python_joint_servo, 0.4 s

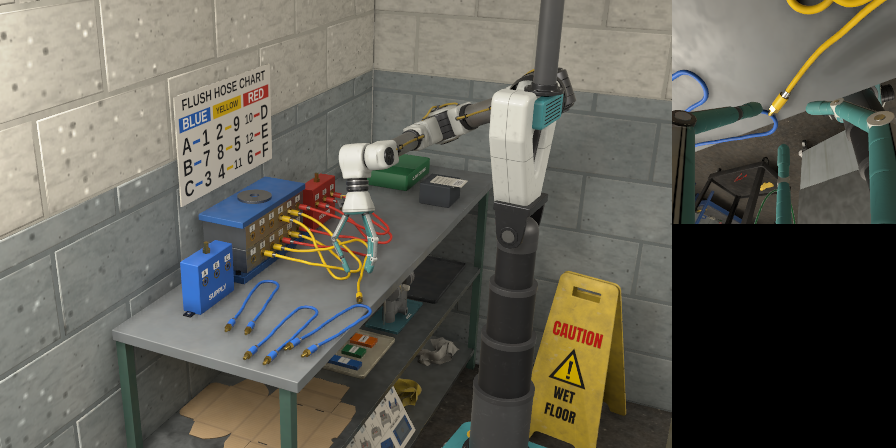R joints 65 19 -90 112 78 -76 -126, 375 133 83, -23 26 -94, -80 -60 3, 59, tips 0 -35 199, 31 18 199, -31 18 200. Torso joints 498. Base. Camera -649 1847 1027, 50 -78 -38, -84 -54 1
arm.servo_j([1.132, 0.335, -1.569, 1.952, 1.354, -1.326, -2.196])
arm.gripper.move(0.059)
arm.move_thumb(0.000, -0.035, 0.199)
arm.move_index(0.031, 0.018, 0.199)
arm.move_middle(-0.031, 0.018, 0.200)
torso.move(0.498)
base.move(0.000, 0.000, 0.000)

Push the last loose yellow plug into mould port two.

arm.servo_j([1.113, 0.336, -1.582, 1.931, 1.345, -1.302, -2.272])
